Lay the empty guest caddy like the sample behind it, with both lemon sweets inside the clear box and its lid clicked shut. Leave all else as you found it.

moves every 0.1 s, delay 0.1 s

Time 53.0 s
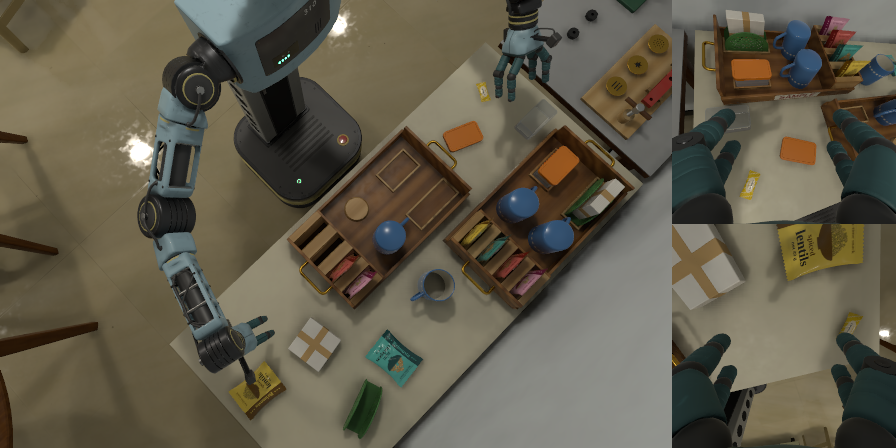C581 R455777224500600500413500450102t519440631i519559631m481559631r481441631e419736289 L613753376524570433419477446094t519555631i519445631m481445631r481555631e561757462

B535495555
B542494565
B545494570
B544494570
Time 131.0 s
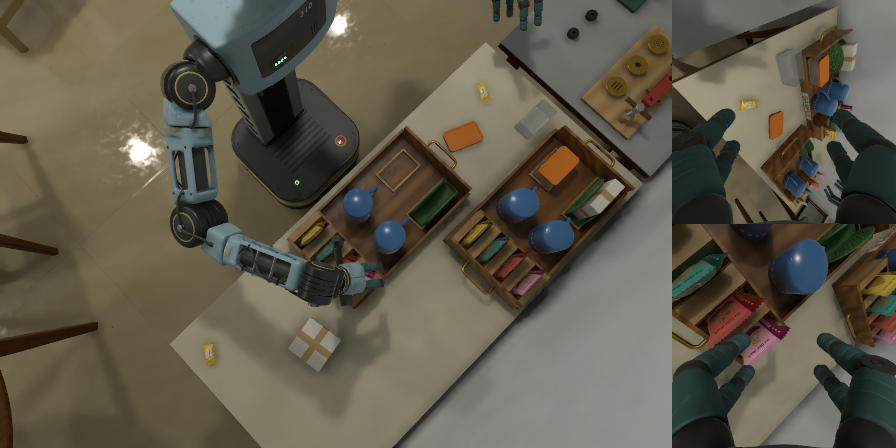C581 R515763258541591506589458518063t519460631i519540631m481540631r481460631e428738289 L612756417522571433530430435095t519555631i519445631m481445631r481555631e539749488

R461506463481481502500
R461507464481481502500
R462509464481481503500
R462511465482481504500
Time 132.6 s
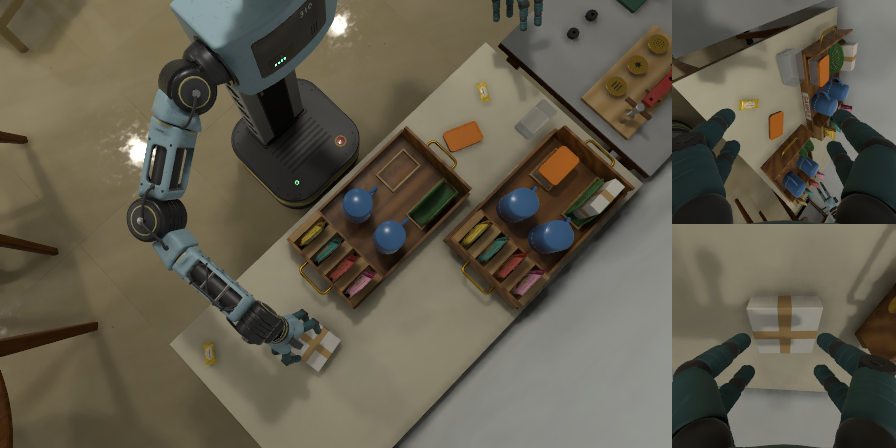C581 R482786224532592476559501581063t519460631i519540631m481540631r481460631e410736291 L611756417522571433530430435095t519555631i519445631m481445631r481555631e539749488

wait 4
R500499502
hold
hold
R500499501
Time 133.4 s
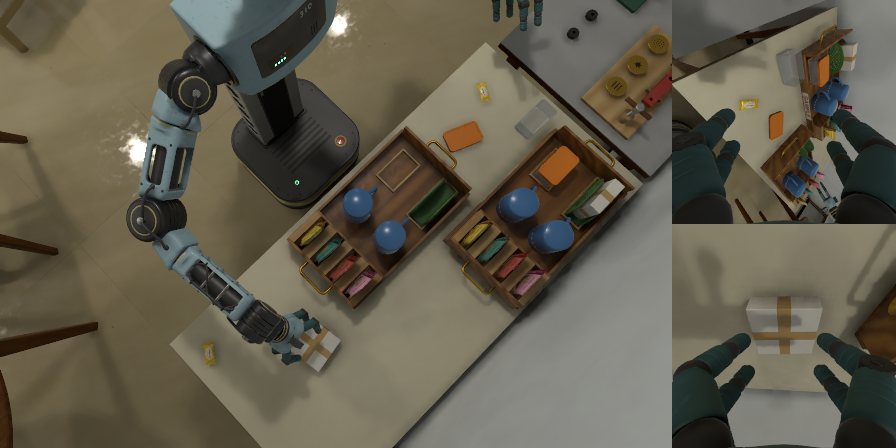C581 R482786225532592476559501580063t519460631i519540631m481540631r481460631e410736291 L611756417522571433530430435095t519555631i519445631m481445631r481555631e539749488

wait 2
R501510500t500488500i500512500m500512500r500488500
R501521499500499499500t500476500i500524500m500523500r500476500
R502531498t500478500i500524500m500524500r500476500
R502535497t500485500
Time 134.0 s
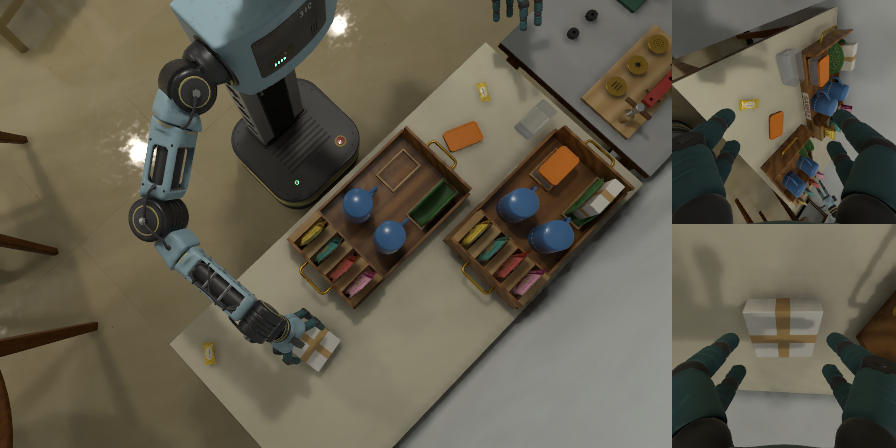C581 R483790224533591476559500581103t519440631i519559632m481558632r481442632e411737291 L611756417522571433530430435095t519555631i519445631m481445631r481555631e539749488

R503534498
R503531498m500503500
R502526499i500501500r500499500
R501521499
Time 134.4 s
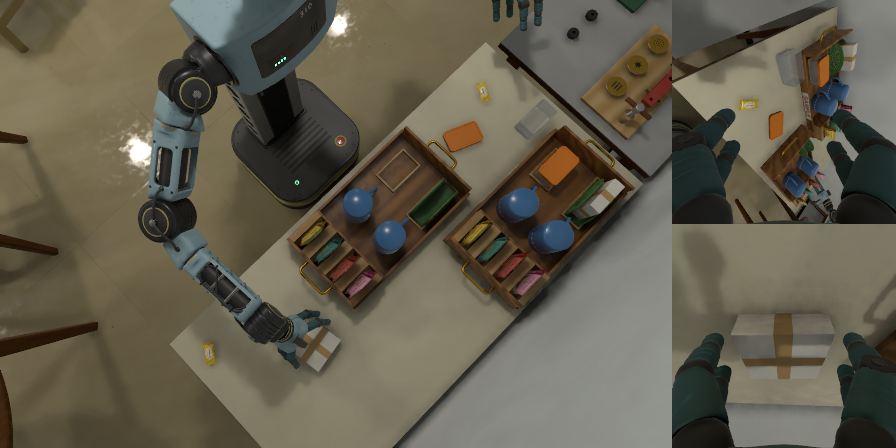C581 R484800223533591476559500581112t519434631i519566631m481566631r481434631e414741292 L611756417522571433530430435095t519555631i519445631m481445631r481555631e539749488

hold
R500507500
hold
hold
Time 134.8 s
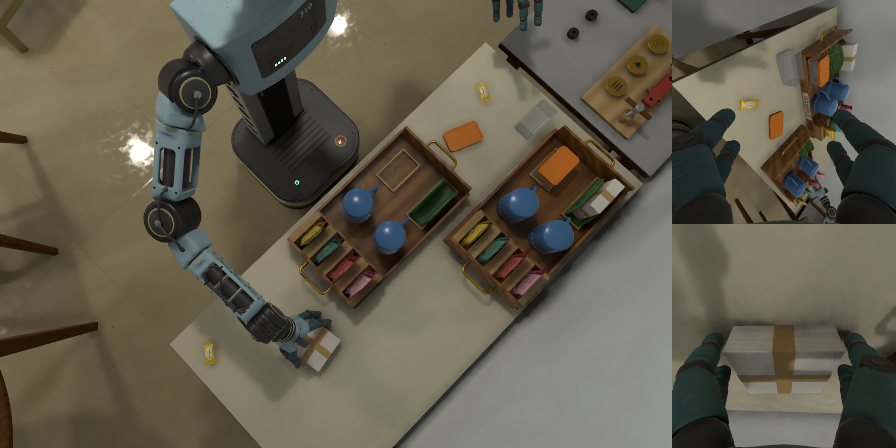C581 R484804223533591476559500581112t519434631i519566631m481566631r481434631e415742292 L611756417522571433530430435095t519555631i519445631m481445631r481555631e539749488

hold
hold
Rt499512500i500488500m500488500r500512500
hold
Rt500510499i500489499m500489499r500511499
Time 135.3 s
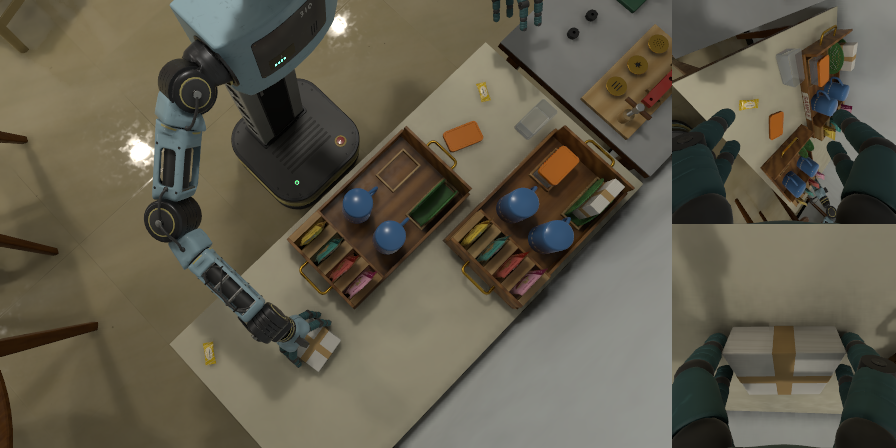C581 R484804223533591476559500581101t518442632i519559631m481558632r481442632e415742292 L611756417522571433530430435095t519555631i519445631m481445631r481555631e539749488

Rt500498500i500499500m500497500r500503500
Rt500501501i500495502m500497502r500503502
Rt500506502i500490503m500492503r500508503
Rt500510502i500487503m500489503r500512503
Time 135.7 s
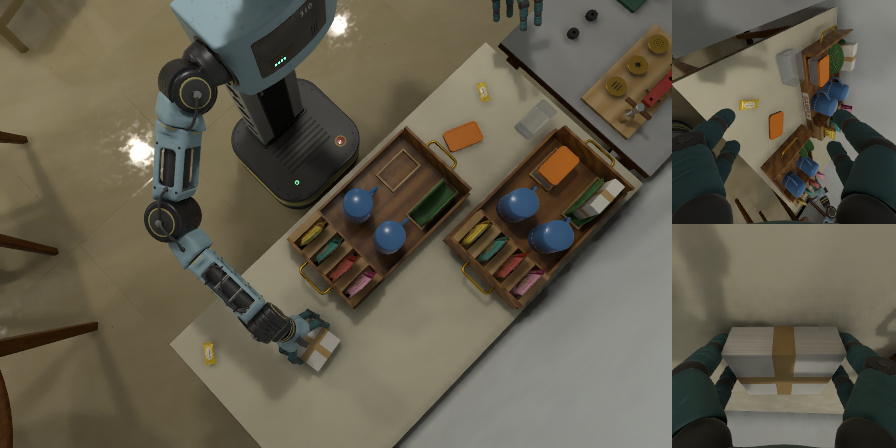C581 R485804223533591476559500581098t518443632i519557631m481556632r481444632e415742292 L611756417522571433530430435095t519555631i519445631m481445631r481555631e539749488

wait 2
Ri500488502
Rt500506501
hold
R499493501
R499482501
R499467501
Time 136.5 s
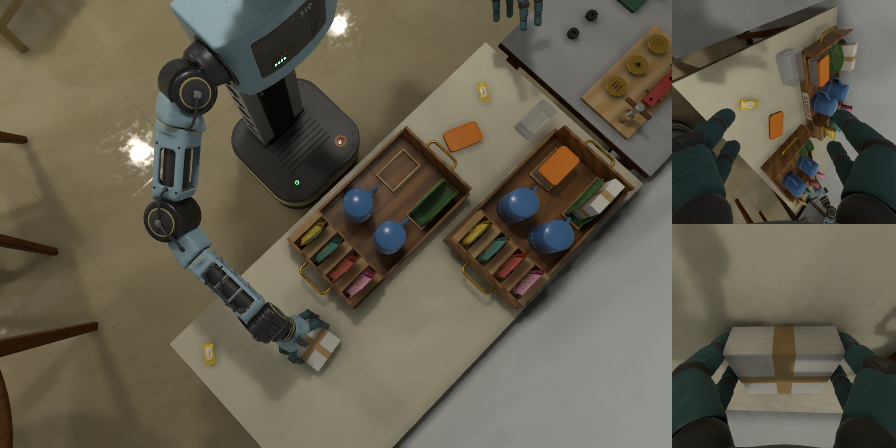C581 R485802223533591476559500581095t518444632i519556632m481555633r481445632e415742292 L611756417522571433530430435095t519555631i519445631m481445631r481555631e539749488

R499454501
R502444504501503498500
R508438509502508496500
R514440515503514493500
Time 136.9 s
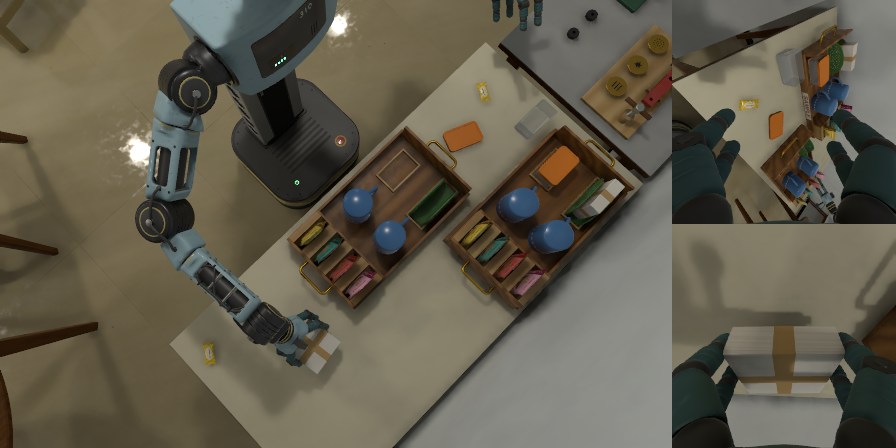C581 R485787224534591476561499579095t518444632i519556632m481555633r481445632e412737291 L611756417522571433530430435095t519555631i519445631m481445631r481555631e539749488

R518448520503519492500
R520458524504522490500
R521467525505523489500
R522473525505523488500
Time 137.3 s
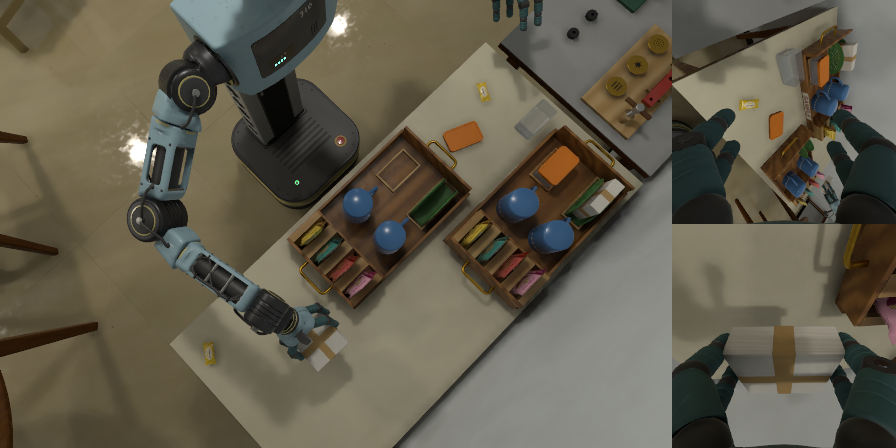C581 R491773230536589471576490564095t518444632i519556632m481555633r481445632e410735291 L611756417522571433530430435095t519555631i519445631m481445631r481555631e539749488

R522478526506523488500
R522481526506522487500
R523483526506522487500
R522484525506522487500
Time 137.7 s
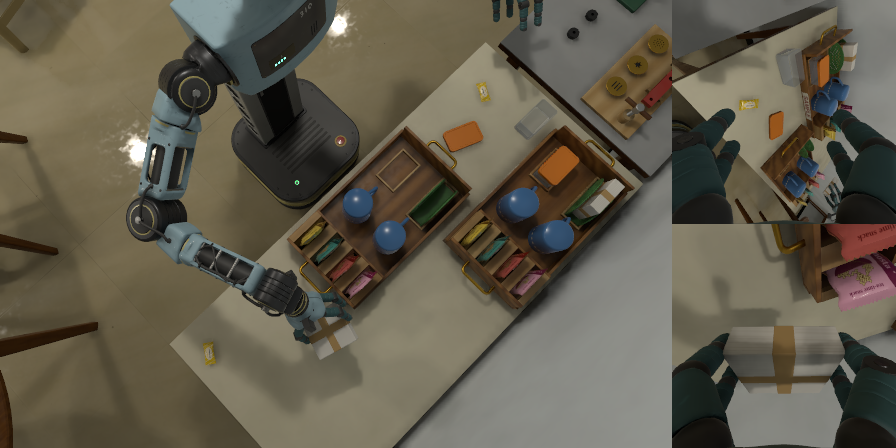C581 R499766239540585467588474541095t518444632i519556632m481555633r481445632e410735291 L611756417522571433530430435095t519555631i519445631m481445631r481555631e539749488

R522486525506522487500
R522487525507522487500e507505500
R522488526507522486500
R522488525507522486500
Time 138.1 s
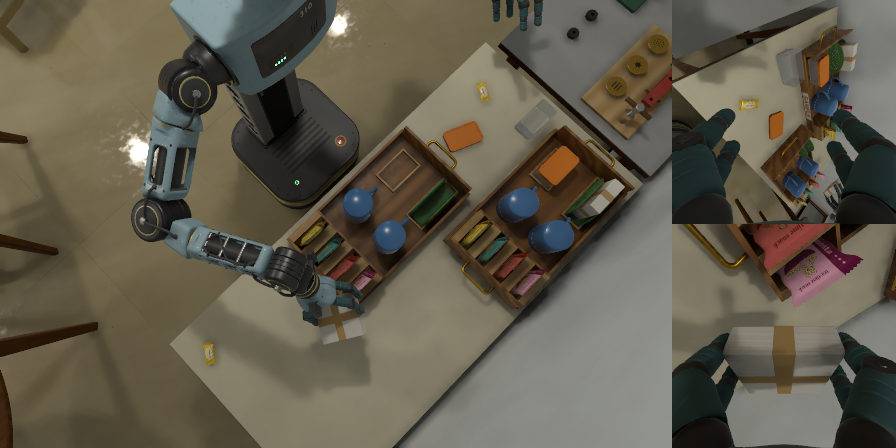C581 R505762246543582463590462520095t518444632i519556632m481555633r481445632e412737291 L612756417522571433530430435095t519555631i519445631m481445631r481555631e539749488

R522489526507521486500
R522490526507521485500
R522491525507520485500
R522491525508520485500
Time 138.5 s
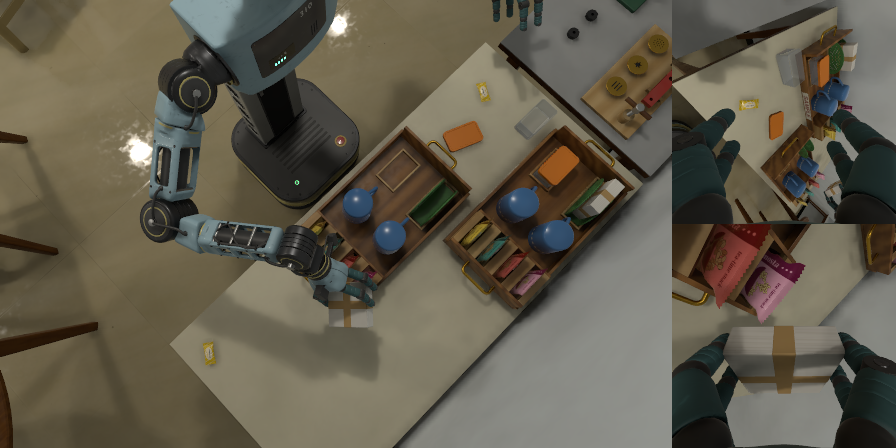C581 R512759253546579459585448496095t518444632i519556632m481555633r481445632e416741292 L612756417522571433530430435095t519555631i519445631m481445631r481555631e539749488

R522491525508520485500
R522492525508520484500
R522493525508520484500
R522493525508520484500
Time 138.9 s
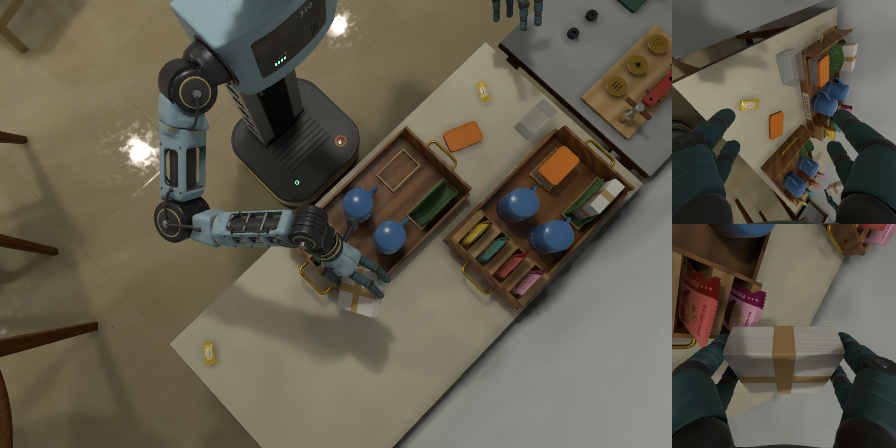C581 R519757261550575456573436474095t518444632i519556632m481555633r481445632e422745293 L612756417522571433530430435095t519555631i519445631m481445631r481555631e539749488

R522493526508519484500
R522494526508519484500
R521494526509519483500
R521494525509518483500
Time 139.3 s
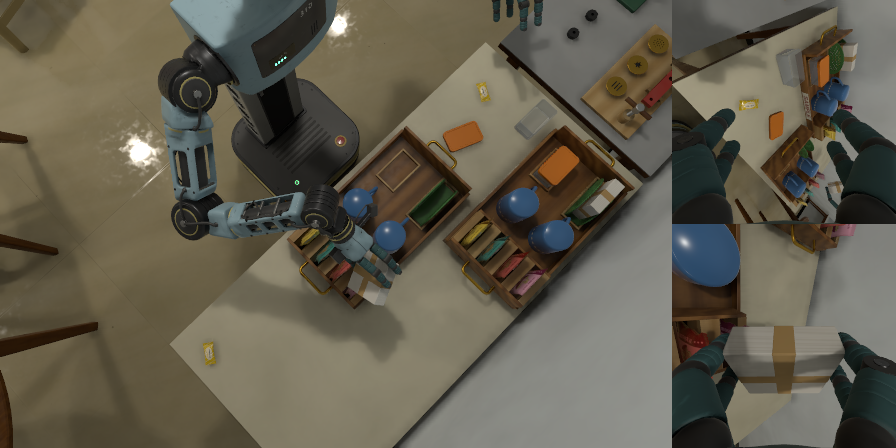C581 R527755270552570452551429452095t518444632i519556632m481555633r481445632e429751296 L612756417522571433530430435095t519555631i519445631m481445631r481555631e539749488

R521494525509518483500
R522495525509518483500
R522496525509518482500
R522496525509517482500t500507501m500491501r500510501
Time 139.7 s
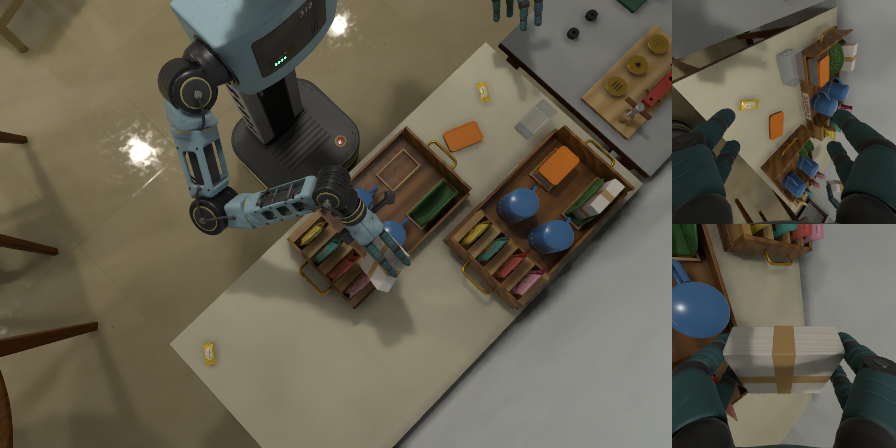C581 R533753277555566449530427439095t518444632i519556632m481555633r481445632e437756300 L612756417522571433530430435095t519555631i519445631m481445631r481555631e539749488

R521496525510517482500
R521496525510516482500
R521497525510516482500
R521498525510516481500
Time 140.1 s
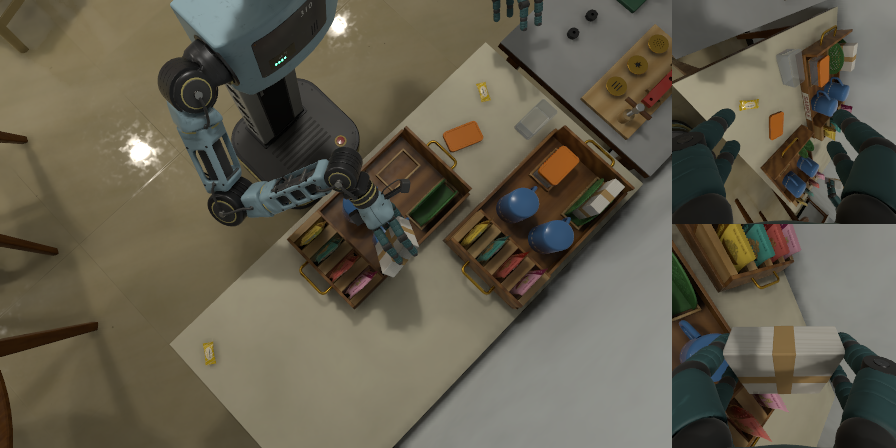C581 R541752285557561445502432427095t518445632i519556632m481555632r481445632e445761307 L612756417522571433530430435095t519555631i519445631m481445631r481555631e539749488

R521499525510516481500e523511522
R522499525510516481500
R522499525510515481500
R522500525511514481500
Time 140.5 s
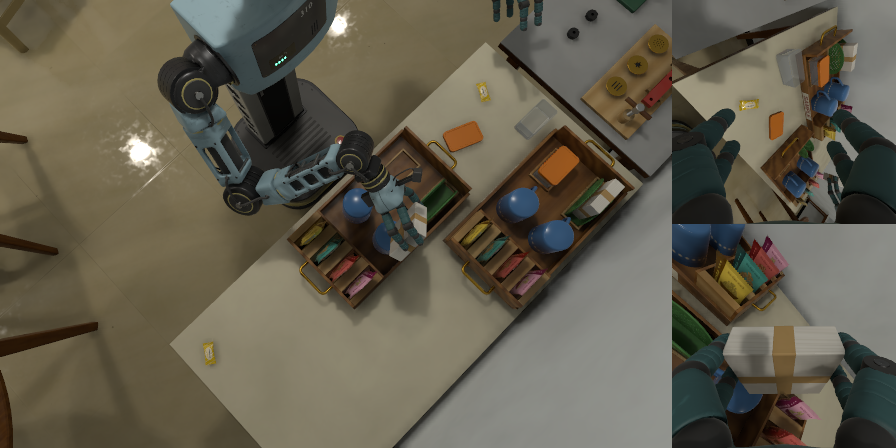C581 R548752293559556442476443421095t518445632i519556632m481555632r481445632e452764314 L612756417522571433530430435095t519555631i519445631m481445631r481555631e539749488

R521502526511514480500
R521503525511514480500
R521505525511514480500
R521506525511513480500e515507528
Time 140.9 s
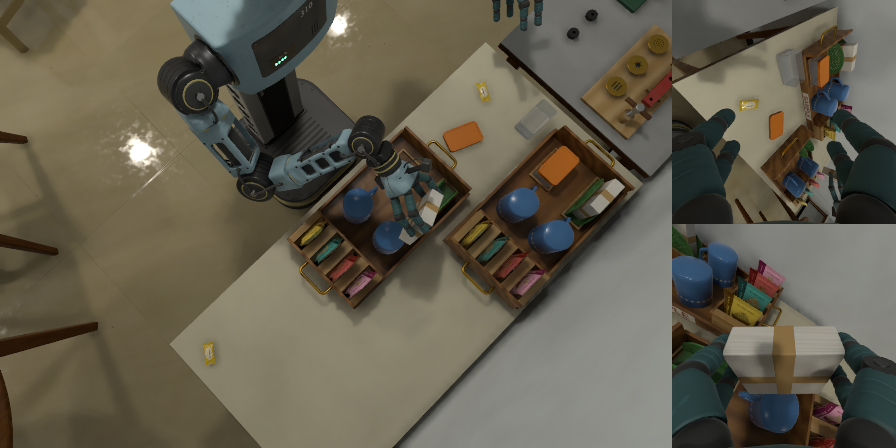C581 R554753300561551439456458420095t518445632i519556632m481555632r481445632e458768323 L612756417522571433530430435095t519555631i519445631m481445631r481555631e539749488

R521507525511513480500e514506527
R521509525511512479500
R521511526511512479500
R521516525511511480500
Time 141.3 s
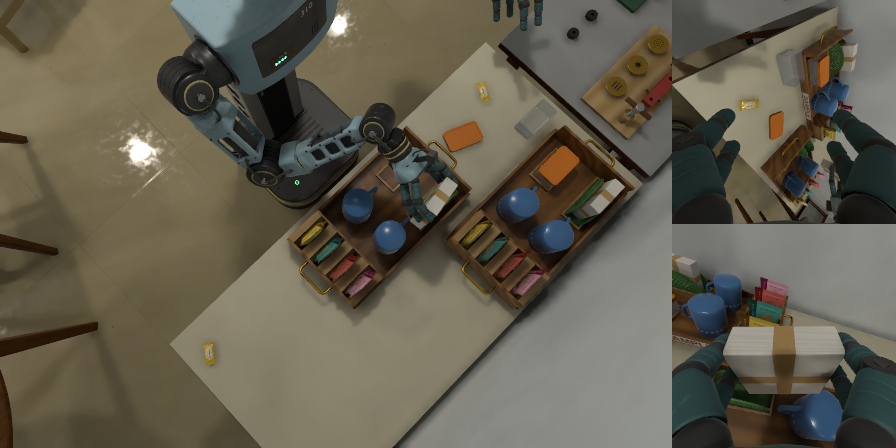C581 R561756307563546437439479424095t518445632i519556632m481555632r481445632e461770332 L612756417522571433530430435095t519555631i519445631m481445631r481555631e539749488

R519522523510510481500
R515528518508508485500
R509532512505505490500e495505513
R503528506e494504505
